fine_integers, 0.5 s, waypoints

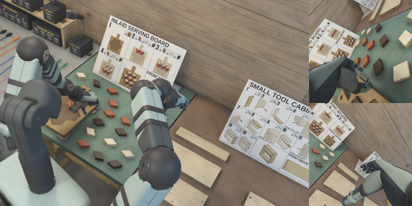R 505 -62 334, 0 0 -100, 100 0 0, 81, tips 13 -10 103, 18 89 104, 3 90 105, -11 90 102. L 461 308 64, 0 0 -100, -97 25 0, 24, tips 13 -14 104, 13 -64 105, 5 -37 62, -9 -34 56. Base. Camera -114 -440 1145, 55 40 -73, 67 -73 10
50464,-6160,33429,-22213,-22210,59,8060,1253,-1033,10330,1775,8897,10428,330,8961,10529,-1055,8988,10218,46081,30804,6405,-19211,24805,-18,2437,1299,-1358,10447,1260,-6434,10523,539,-3675,6214,-873,-3393,5557,0,0,0

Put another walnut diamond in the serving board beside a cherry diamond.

50395,-6248,33463,-22214,-22215,23,8060,1251,-1032,10330,1776,8896,10428,329,8961,10529,-1056,8988,10219,46773,26571,6276,-19542,24560,-14,2496,1316,-1339,10445,1254,-6450,10524,540,-3677,6227,-875,-3392,5567,-3,0,0
